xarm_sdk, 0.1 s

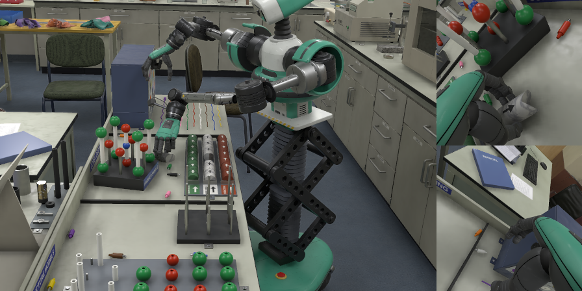R 419 -303 1043, 0 0 -100, 86 -51 0, 71, tips 15 4 124, 24 89 125, 6 90 125, -10 40 66, -21 39 60. L 528 -50 819, 0 0 -100, -78 -62 0, 33, tips 15 -23 124, 23 -71 125, 6 -71 125, -10 -41 57, -22 -41 52. Base. Camera 1365 1590 1562, -51 -78 -36, -84 54 3
right.set_servo_cartesian([419.3, -303.2, 1042.9, 180.0, -0.3, 59.5])
right.set_gripper_position(628)
right.move_thumb(14.8, 3.6, 124.2)
right.move_index(24.0, 89.4, 125.3)
right.move_middle(6.3, 89.8, 125.1)
right.move_ring(-9.8, 40.3, 66.0)
right.move_little(-21.5, 39.2, 59.7)
left.set_servo_cartesian([528.1, -50.2, 818.8, -179.9, 0.2, -51.7])
left.set_gripper_position(294)
left.move_thumb(14.9, -23.3, 124.1)
left.move_index(23.2, -71.4, 125.3)
left.move_middle(6.3, -71.5, 125.1)
left.move_ring(-9.7, -40.7, 56.9)
left.move_little(-22.1, -41.1, 51.8)
base.move(0.0, 0.0, 0.0)

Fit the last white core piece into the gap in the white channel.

right.set_servo_cartesian([419.5, -303.3, 1042.8, 180.0, -0.3, 59.5])
right.set_gripper_position(629)
right.move_thumb(14.9, 3.4, 124.2)
right.move_index(24.0, 89.6, 125.2)
right.move_middle(6.3, 90.0, 125.1)
right.move_ring(-9.8, 40.4, 65.5)
right.move_little(-21.3, 39.2, 59.8)
left.set_servo_cartesian([528.0, -50.4, 818.1, -179.9, 0.2, -51.7])
left.set_gripper_position(345)
left.move_thumb(15.0, -19.6, 124.1)
left.move_index(23.6, -75.3, 125.3)
left.move_middle(6.5, -75.5, 125.1)
left.move_ring(-9.9, -40.7, 56.9)
left.move_little(-21.3, -40.8, 52.1)
base.move(-0.1, -0.1, 0.0)
